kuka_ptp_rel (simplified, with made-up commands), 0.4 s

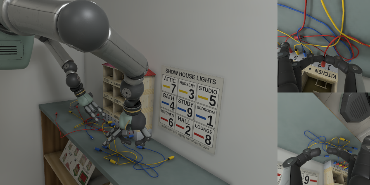R joints 76 80 -103 119 -53 -11 -16, 416 -347 130, 16 20 -97, -76 65 0, 12, tips 0 -16 129, 23 100 132, 0 14 131, -23 103 129. L joints 73 53 -121 115 -20 -39 44, 471 195 48, 44 -18 -88, -6 97 -23, 1, tips 0 11 129, 23 -89 140, 0 -8 131, -23 -88 139. Torso joints 873. Base. Camera -3 -1067 542, 50 83 -25, 86 -51 4

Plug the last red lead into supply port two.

R: PTP_REL {A1 -0.03, A2 0.01, A3 -0.02, A4 -0.09, A5 0.06, A6 0.06, A7 -0.10}
R: GRIP(12.7)
L: PTP_REL {A1 0.59, A2 -7.40, A3 3.71, A4 -12.41, A5 -11.45, A6 14.70, A7 5.91}
L: GRIP(0.0)
L: SET_index({index_x 0.0, index_y -1.2, index_z -1.1})
